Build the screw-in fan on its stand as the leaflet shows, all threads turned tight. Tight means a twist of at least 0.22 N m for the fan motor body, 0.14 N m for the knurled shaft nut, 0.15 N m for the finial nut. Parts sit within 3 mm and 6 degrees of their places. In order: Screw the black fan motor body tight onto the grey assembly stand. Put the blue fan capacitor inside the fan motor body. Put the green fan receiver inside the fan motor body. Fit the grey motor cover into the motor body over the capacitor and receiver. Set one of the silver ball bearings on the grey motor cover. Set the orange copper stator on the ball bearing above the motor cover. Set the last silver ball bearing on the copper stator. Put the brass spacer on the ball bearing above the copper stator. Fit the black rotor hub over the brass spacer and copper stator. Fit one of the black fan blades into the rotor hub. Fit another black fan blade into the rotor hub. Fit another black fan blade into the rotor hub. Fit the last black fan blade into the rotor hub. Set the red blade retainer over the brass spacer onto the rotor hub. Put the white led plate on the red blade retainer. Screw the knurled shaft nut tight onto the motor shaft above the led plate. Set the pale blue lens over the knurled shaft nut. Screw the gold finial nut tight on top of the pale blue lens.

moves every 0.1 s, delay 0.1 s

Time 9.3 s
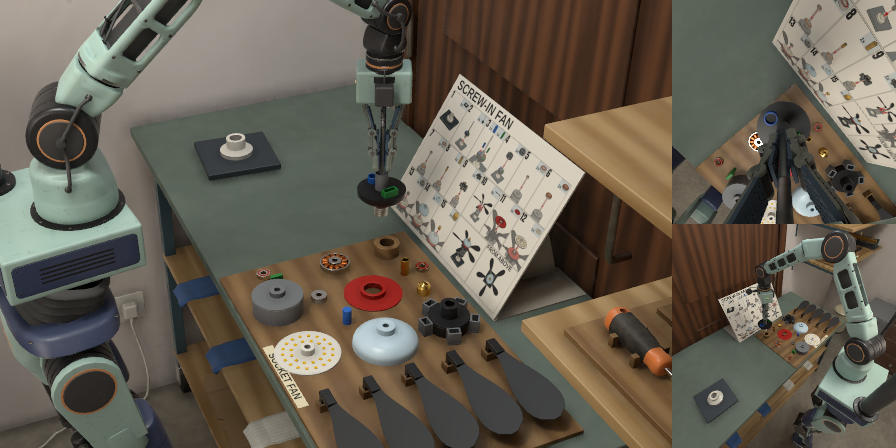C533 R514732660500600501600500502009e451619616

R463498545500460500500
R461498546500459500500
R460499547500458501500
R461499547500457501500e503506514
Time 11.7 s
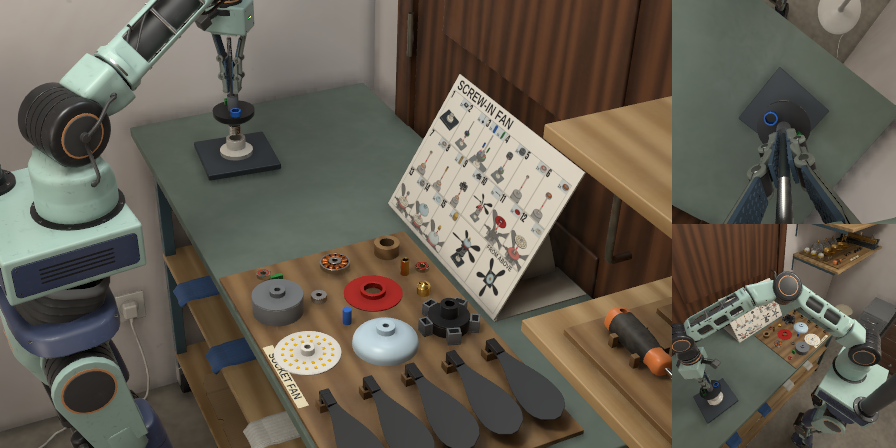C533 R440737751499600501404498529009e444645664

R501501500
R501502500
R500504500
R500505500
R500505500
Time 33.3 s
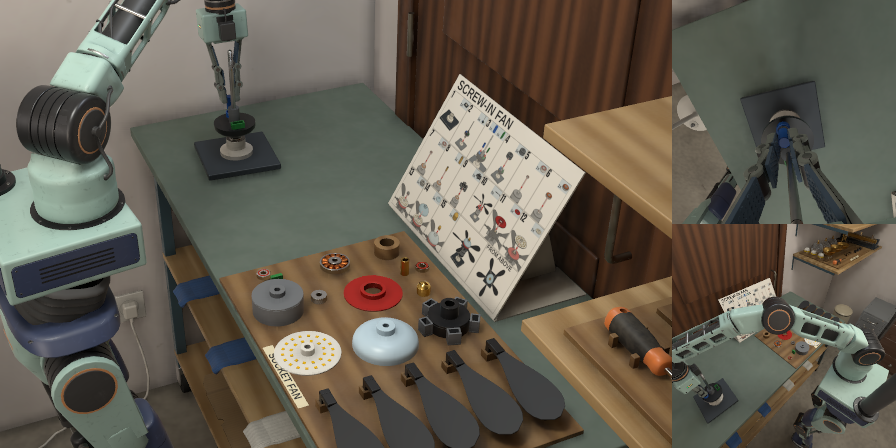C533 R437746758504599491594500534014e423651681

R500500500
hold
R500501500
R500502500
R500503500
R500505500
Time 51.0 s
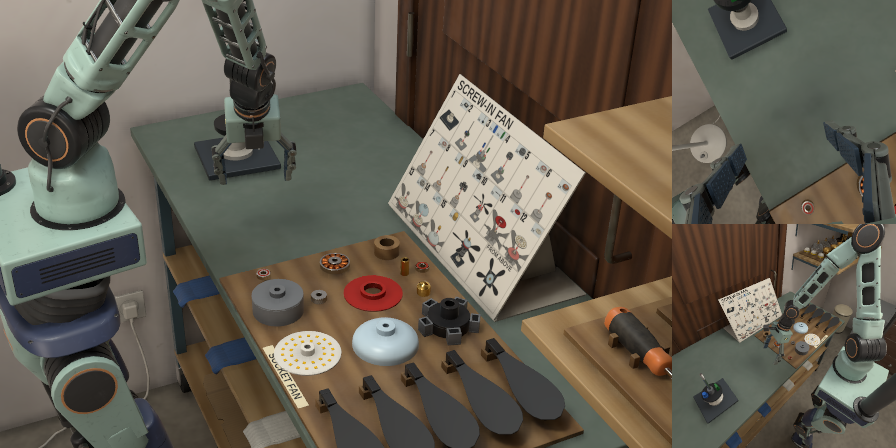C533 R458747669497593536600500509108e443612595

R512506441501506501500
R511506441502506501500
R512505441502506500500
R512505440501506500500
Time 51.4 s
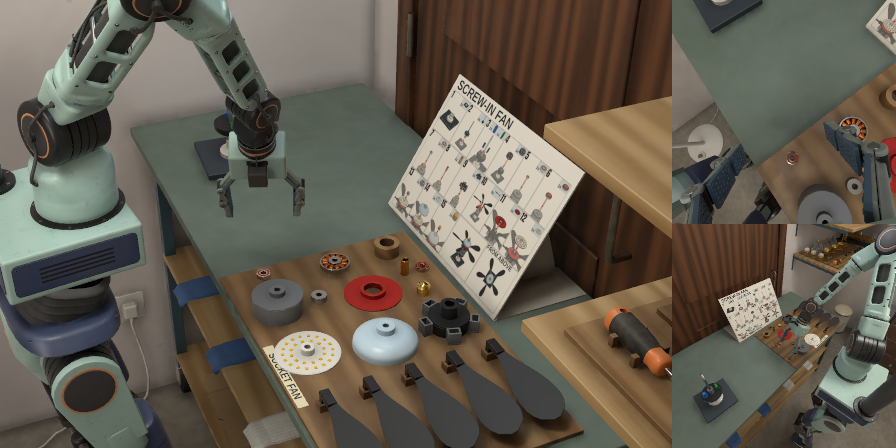C533 R463749642500592540600500500108e437615571

R512505441501506500500
R512507442501506500500
R511512449501505500500
R509517462501504500500
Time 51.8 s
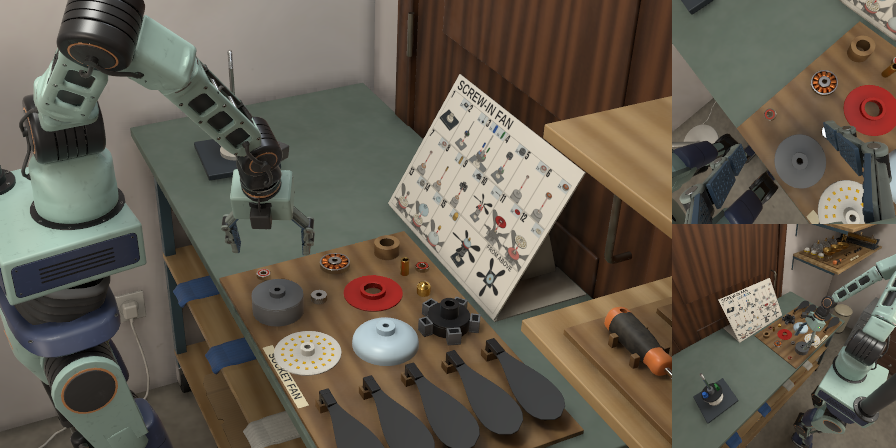C533 R468752616504590542600499492108e423622548

R505519480
R501517494
R501509500
hold
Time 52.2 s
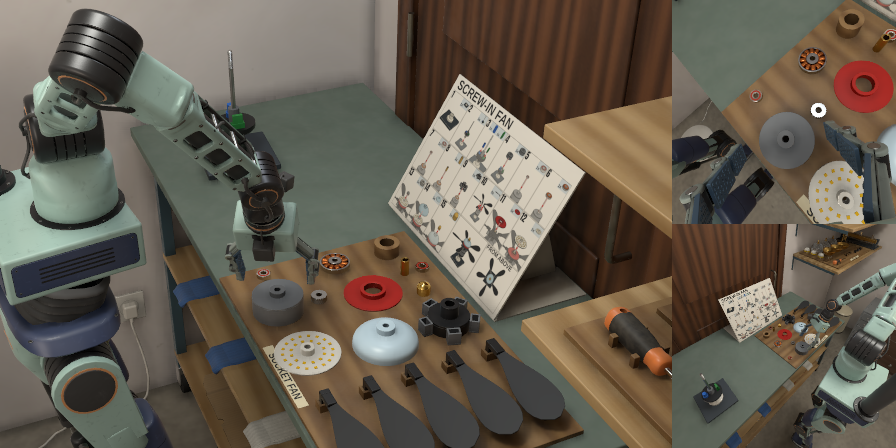C533 R469759609505590543599499489108e422630540

hold
hold
R500507500
R500514500
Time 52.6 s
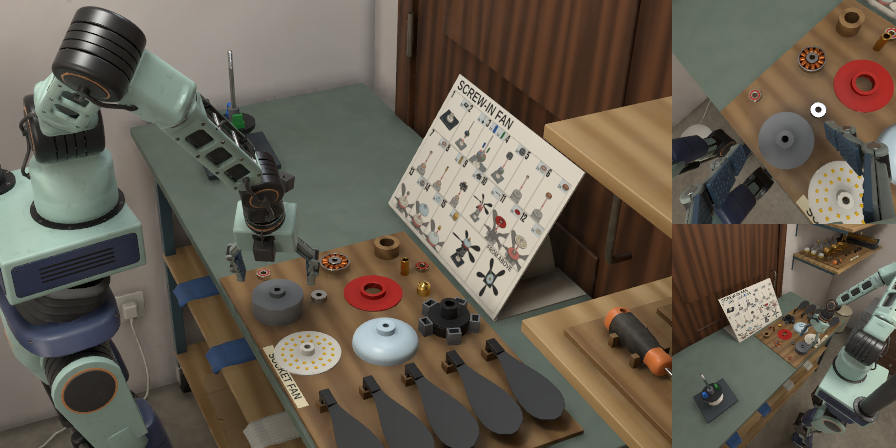C533 R470760609505590543599499489108e423629541

R500519500
R500521501
R500519500
R500515500
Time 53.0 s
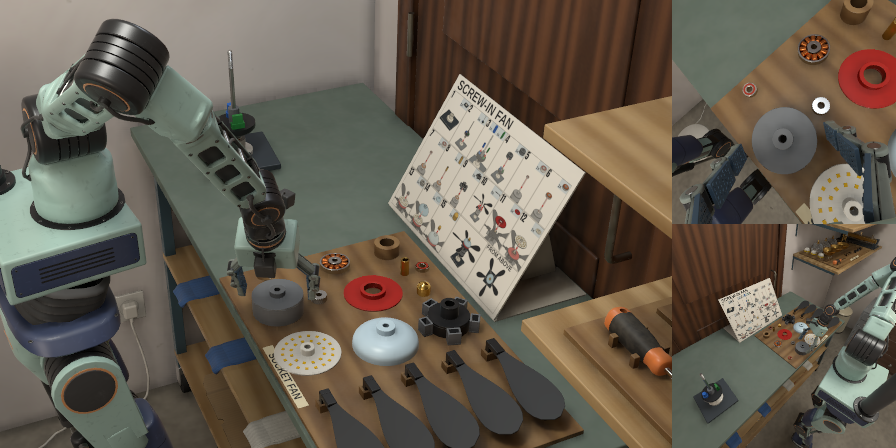C533 R470768609505590543599500489108e430633541

R500508500
hold
hold
R500500499500500500460
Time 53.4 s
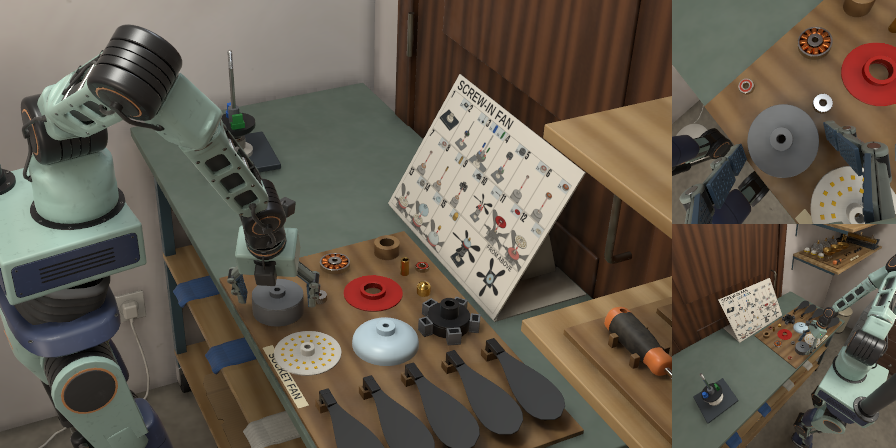C533 R470771609505590543599499489108e433636542

R500500500500500500460
R500500500500500500460
R500500500500500500460
R500500500500500500490
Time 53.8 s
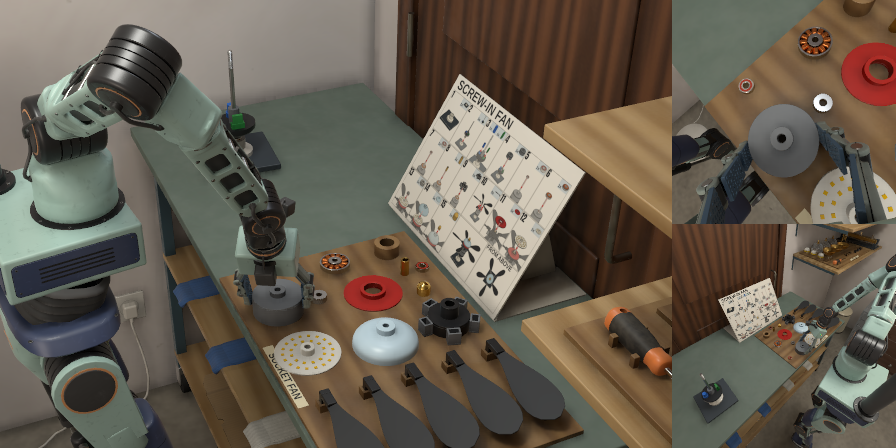C533 R469771609505590543599499489088e433636542

R500501500500500500490
R500501500500500500490
R500501500500500500490
R500501500500500500490
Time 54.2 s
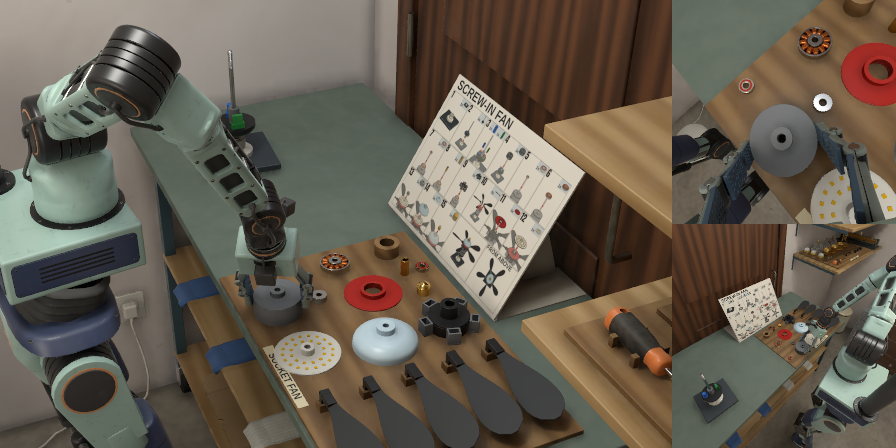C533 R470771609505590543599499489085e433636541

hold
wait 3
R500493500
R499484503
R495476519500497500500
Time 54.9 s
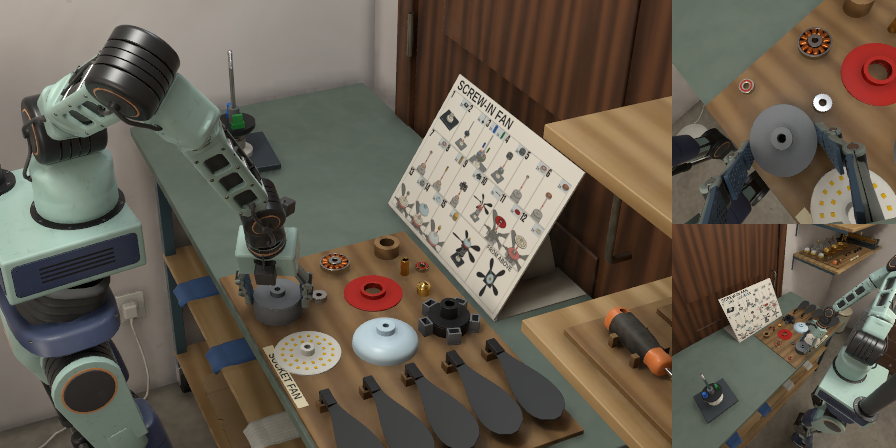C533 R470770609505590543599499489084e432635541

R492472537500494500500
R491471550500491500500
R489472556500490500500
R488473557501490500500
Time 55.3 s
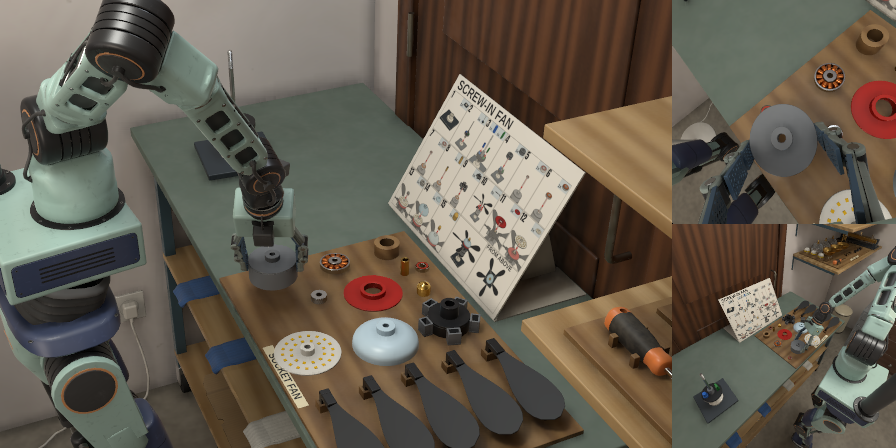C533 R467758623502591542600499497084e432625551

R488473557501490500500
R489473557501490501500e512492526
R489473557501490501500e513495526
R490473557501491500500e513495527
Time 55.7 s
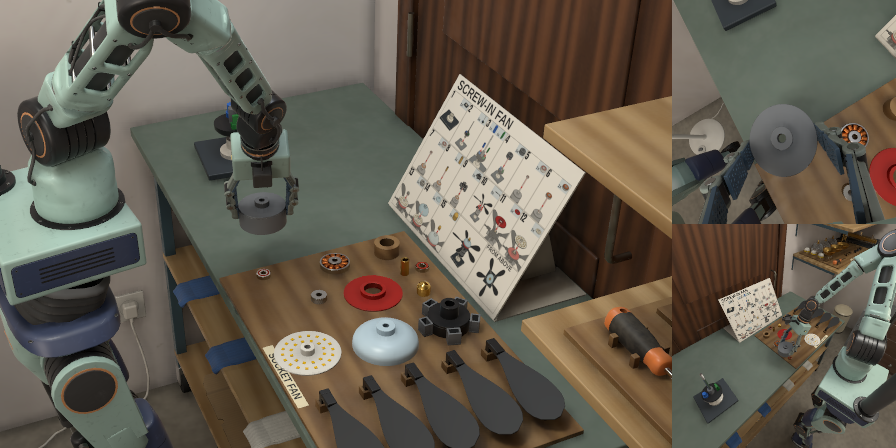C533 R461746648495591541599499512084e438618566

R489473557502491500500e513496529
R489473557501490500500e513498530
R490473557501490500500e514500531
R489473557501491500500
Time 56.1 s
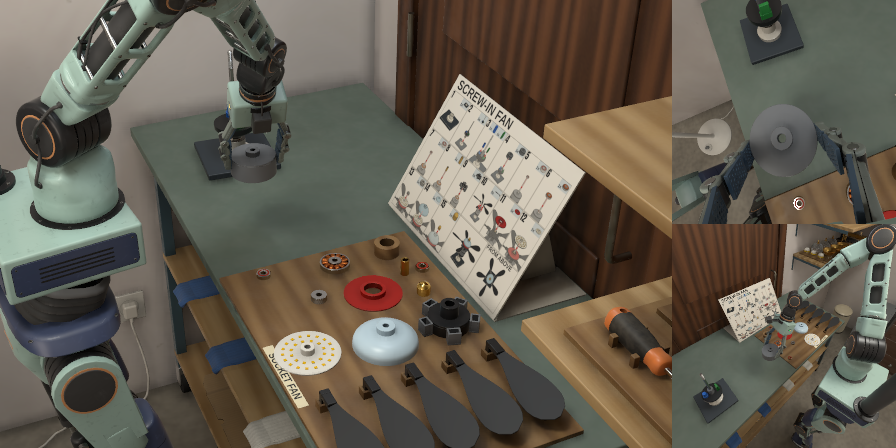C533 R456734674489591541596500527084e443616580

R489472557501491500500
R489473557501490500500
R489472558501490500500
R489472558501491500500
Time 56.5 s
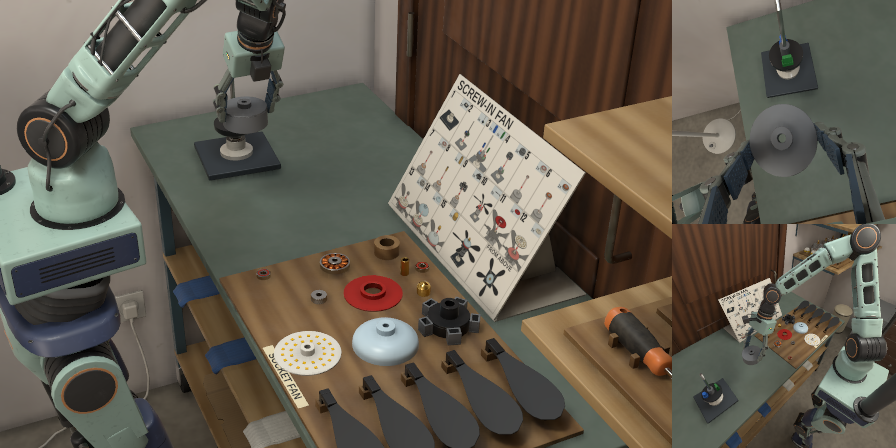C533 R451722699483591539591500541084e449616596

R489473557501491500500
R489473556501491500500
R488472558501490500500
R488473558501490500500
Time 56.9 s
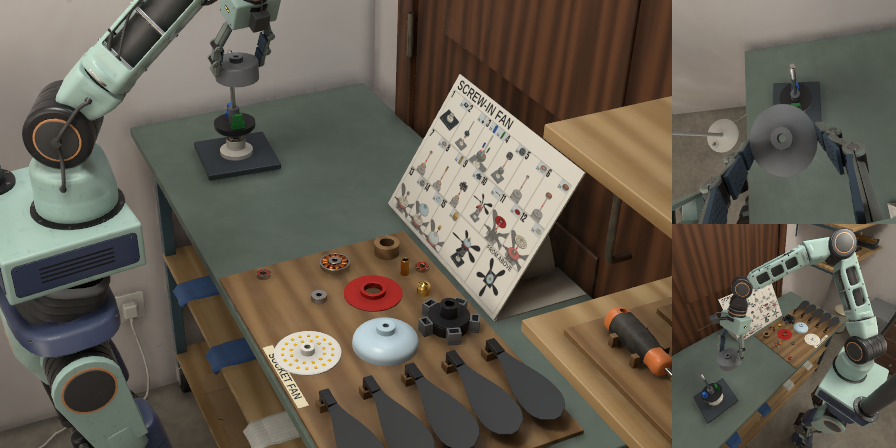C533 R447710724477591535584501554084e453621616

R489478554501491500500e501521549
R493497540502494499500e502521537
R496516525502497500500
R498525511
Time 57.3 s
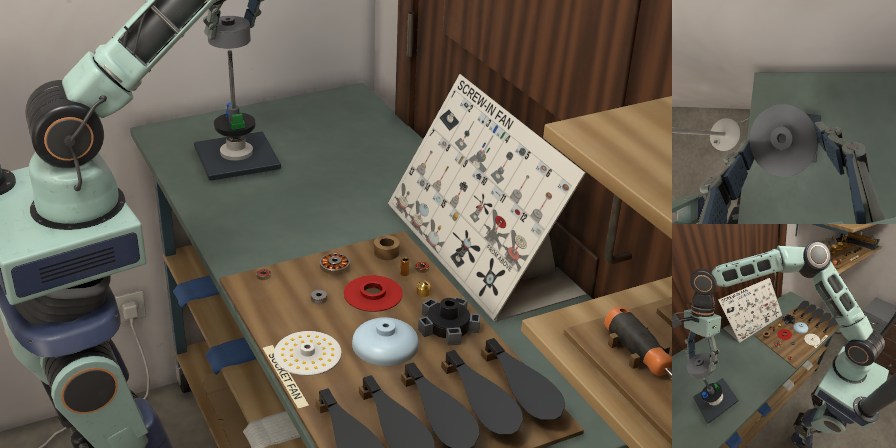C533 R442702747472591532576501565084e454630637

R500526502501500500500
R501523499
R501517500
R500510500
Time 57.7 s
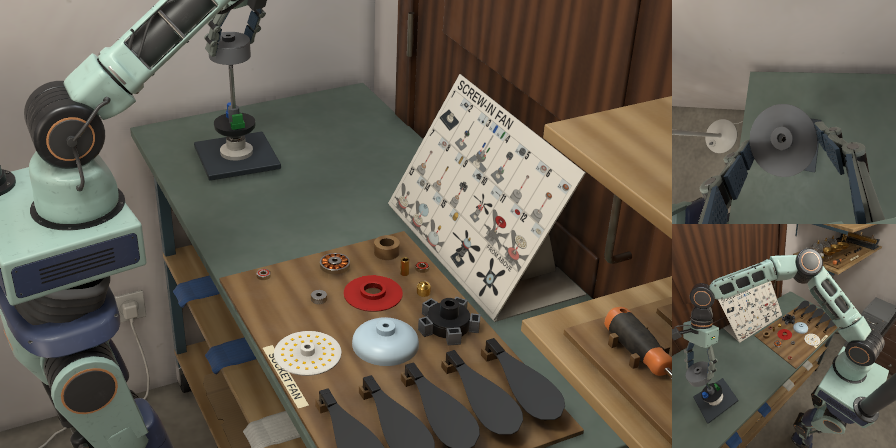C533 R441713749471590533575500566084e456635640

R500503500
hold
hold
hold
R500502499
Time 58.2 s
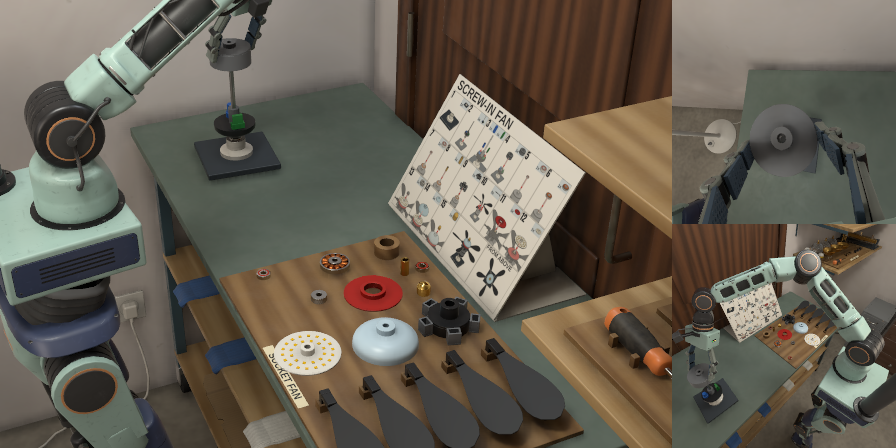C533 R441716750472590533575500566084e457636640

R500504499
R501505500
R501505500
R500504500
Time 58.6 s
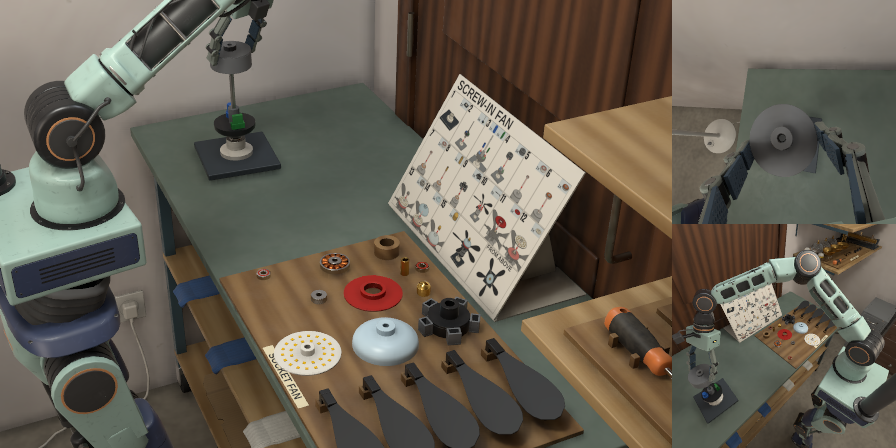C533 R442717749472590533575500566084e457636640

R500504500500500499500
R500503500
hold
hold
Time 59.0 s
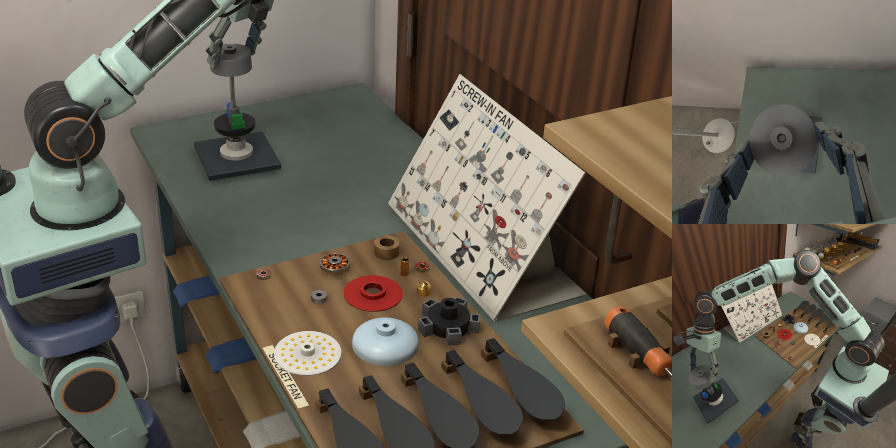C533 R441719749472590533575499566084e457636641

hold
R500507500
R500515500
R500526500
R500534500
